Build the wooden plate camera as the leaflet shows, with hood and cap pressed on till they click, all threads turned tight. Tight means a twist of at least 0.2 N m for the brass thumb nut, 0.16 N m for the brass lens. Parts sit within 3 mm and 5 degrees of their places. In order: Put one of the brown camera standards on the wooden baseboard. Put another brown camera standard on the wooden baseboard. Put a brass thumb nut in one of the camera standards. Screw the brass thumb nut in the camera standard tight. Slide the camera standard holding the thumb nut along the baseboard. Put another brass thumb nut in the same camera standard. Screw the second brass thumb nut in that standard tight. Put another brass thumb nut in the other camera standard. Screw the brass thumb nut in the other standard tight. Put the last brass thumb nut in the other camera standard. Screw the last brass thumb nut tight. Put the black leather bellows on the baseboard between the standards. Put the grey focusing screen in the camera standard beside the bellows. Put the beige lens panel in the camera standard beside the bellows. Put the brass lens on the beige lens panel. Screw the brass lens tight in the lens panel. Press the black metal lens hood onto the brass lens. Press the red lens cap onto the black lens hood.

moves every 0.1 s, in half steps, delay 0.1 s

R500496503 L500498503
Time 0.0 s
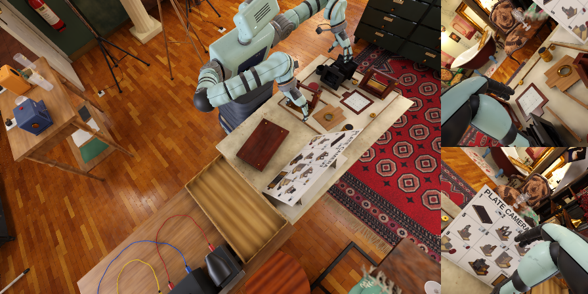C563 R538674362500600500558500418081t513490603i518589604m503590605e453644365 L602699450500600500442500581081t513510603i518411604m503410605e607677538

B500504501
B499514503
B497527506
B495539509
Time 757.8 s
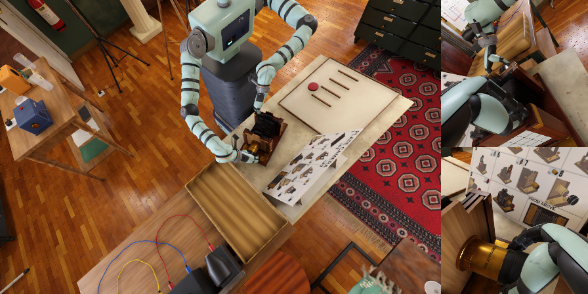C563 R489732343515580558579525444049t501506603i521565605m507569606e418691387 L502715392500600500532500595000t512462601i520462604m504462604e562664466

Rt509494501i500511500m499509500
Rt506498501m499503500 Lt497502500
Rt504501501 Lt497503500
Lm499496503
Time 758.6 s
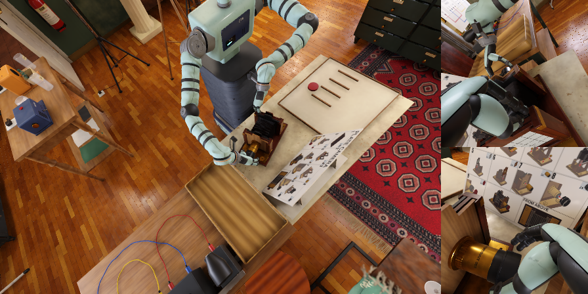C563 R487728338515580558579525444066t512500604i521578605m505579605e419689386 L502710393500600500532500595000t510465601i523458605m503458607e563661466

R486438469 L562436551500478500500t503477489i496511495m499512491
R492444484 L576452562500474500500t506467479i493517491m499518487
R495460494 L581470568500476500500t504472482i495512493m497517488
L584482568501478498500t503480488i497506497m494514492
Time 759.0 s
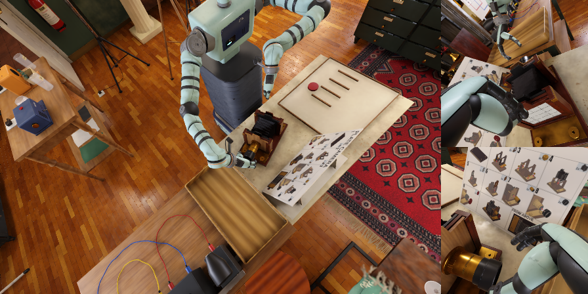C563 R484716332515581557579525444066t513500604i521578605m505579605e422681382 L516698405500600499515501599000t511459600i519465603m508457606e575652475

L584490568503480500500t502487492i501502499m495510495
L584494568503480500500t502495496i504499500m495506497
L586496569503480500500t502503500i505496502m497503499
L586498572503482500500t501508502i504493503m503500500
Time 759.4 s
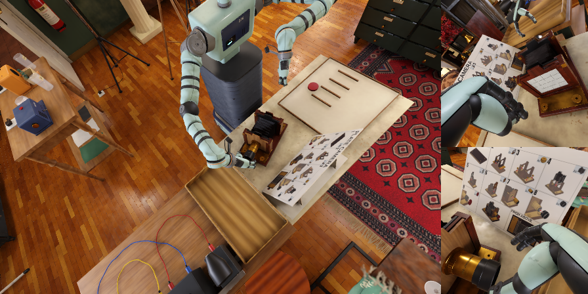C563 R484716331515581557579525444066t513500604i521578605m505579605e422680382 L534697419500600499500501600000t511457598i520464603m501458606e587648492

L584498571501482498500i502495502m502499501
L586498569501480498500
L586496569503480500500t500503502i499500500m501501500
L586496569502482501500t502485495i497507498m500509495
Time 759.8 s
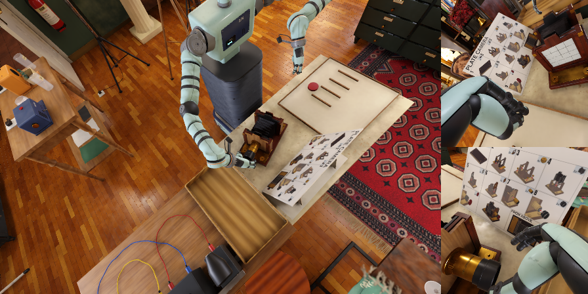C563 R484716331515581557579525444066t513500604i521578605m505579605e422680382 L550697432501600499487501599000t511464600i522460605m503457606e595646513

L584498571500482500500t505471485i495513493m499516489
L584498571501480498500t506467479i494516491m499518487
L586498569503480500500t504479486i497511494m500512491
L584498568501482498500t502488492i499509496m498508495
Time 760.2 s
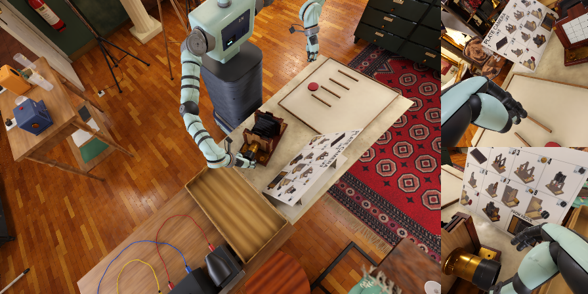C563 R484716331515581557579525444066t513500604i521578605m505579605e422680382 L571697449500600500472500596000t513455598i518462604m505462603e596643537

L584498568501482498500t500495496i502505498m498504499
L584496568500480500500t499501499i505501500m498499502
L582496567500480500500t499508502i506496502m499491508
L578498563501482498500t498509502i503495502
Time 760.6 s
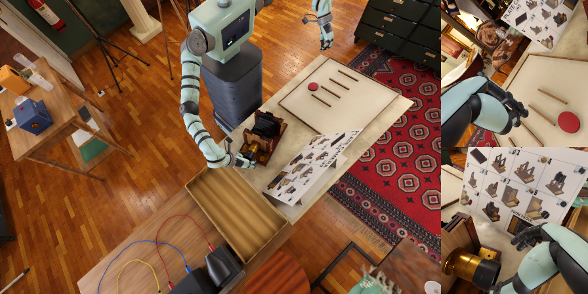C563 R484716331515581557579525444066t513500604i521578605m505579605e422680382 L590696464500600499458501591000t512456598i521462604m503465602e590638557

L566498555501486498500
L550496543501488498500m500496502
L531496528m500497501
R499496502 L512498511500496500500
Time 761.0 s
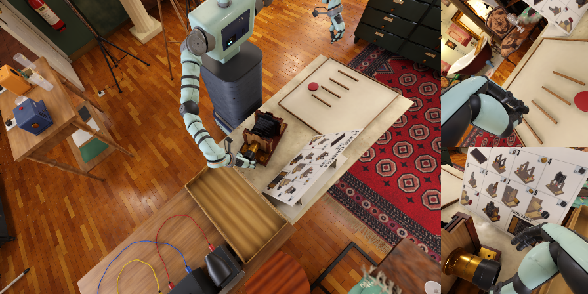C563 R484716332515581557579525444066t513500604i521578605m505579605e422680382 L603696475501600500449500586000t513461599i523458606m503461606e584634567

hold
Lt497503501i499501499
Lm500498500
Lm500499500
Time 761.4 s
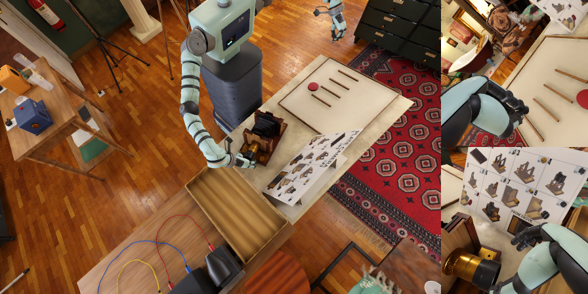C563 R484716331515581557579525444066t513500604i521578605m505579605e422680382 L604696476500600500448500585000t513461599i522459605m503460606e583633567

Li499500500
L497498500t497502502
L496498499t496509503i499499501m501497501
hold
Lt496508502
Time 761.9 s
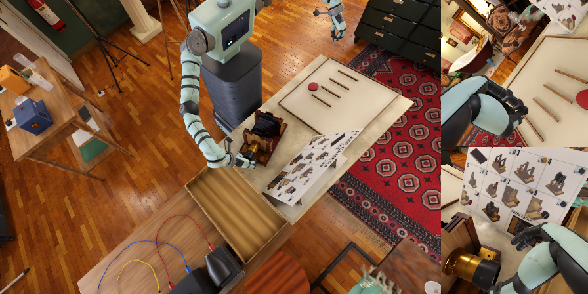C563 R484716331515581557579525444066t513500604i521578605m505579605e422680382 L603697475500600500448500585000t512462599i522458605m504460605e584633567

Lt498504501
Lt500502501i500501500 B502500500
Lm500501500 B511501500
Lt502501502i499501500 B524504500
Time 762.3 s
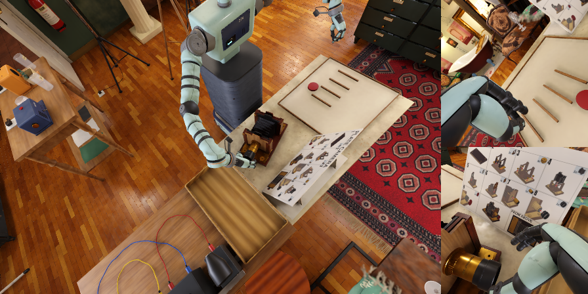C563 R484715331515581557579525444066t513500604i521578605m505579605e422680382 L603696475501600500448500585000t509470602i521457606m505457606e584633567

B534506500
Lt502494498i498505498m500505497 B535505500
Lt504478490i496512494m499512492 B526504500
Lt506467480i494517490m498517487
